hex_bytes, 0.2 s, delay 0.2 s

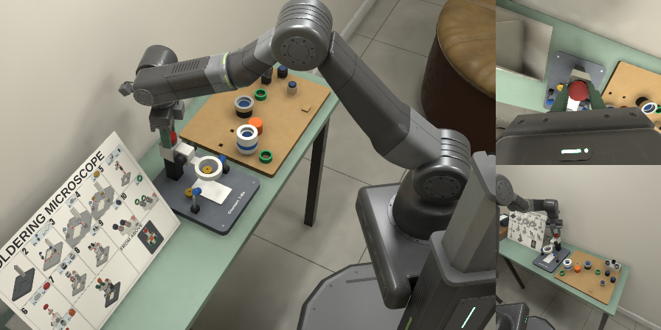R -202 1084 994, 0 100 0, 11 0 99, 37. Base. Camera 1236, -1 77 64, 100 1 0

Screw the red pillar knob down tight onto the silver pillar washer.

8018058008157FCD9DC16800800800
